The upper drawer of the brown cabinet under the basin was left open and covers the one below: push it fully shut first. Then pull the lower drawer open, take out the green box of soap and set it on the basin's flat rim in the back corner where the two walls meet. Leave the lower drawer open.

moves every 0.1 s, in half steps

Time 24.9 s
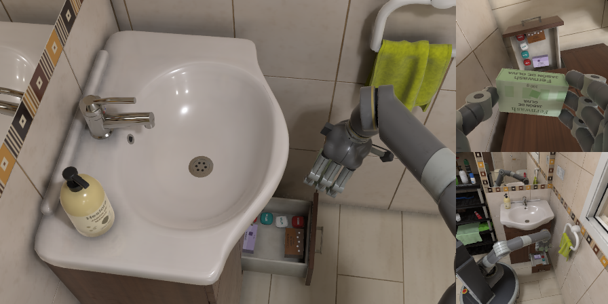C557 R544786423475596511460500408085t500444676i530552678m500552678r470551678e588697323

R500460500e499462498
R500454500e499460496
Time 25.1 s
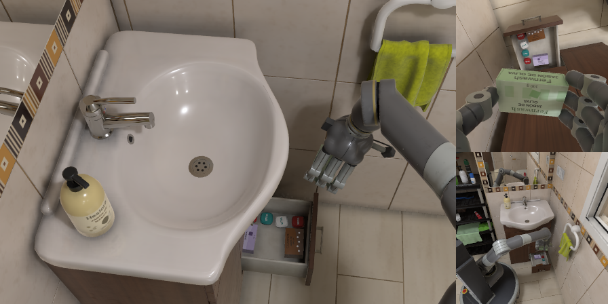C557 R544781423475596511460500408085t500444676i530552678m500552678r470551678e588693323

R500450500e499458496
R500452500e499458498
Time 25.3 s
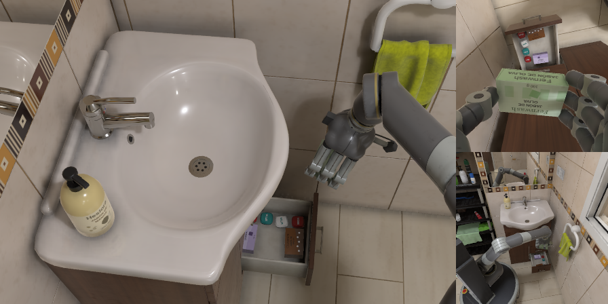C557 R544776424475596511460500408085t500444676i530552678m500552678r470551678e587688323

R500460500e500460500
R500464500e500460500
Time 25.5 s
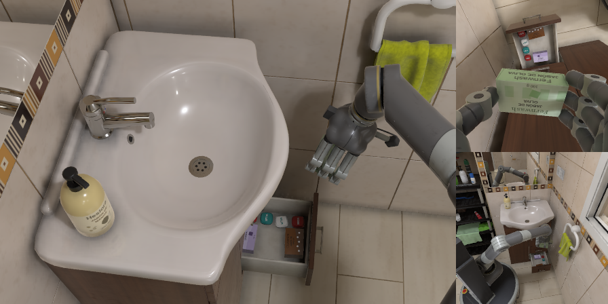C557 R544771424475596511460500408085t500444676i530552678m500552678r470551678e587684323

R500458500e499458498
R500458500e502460499
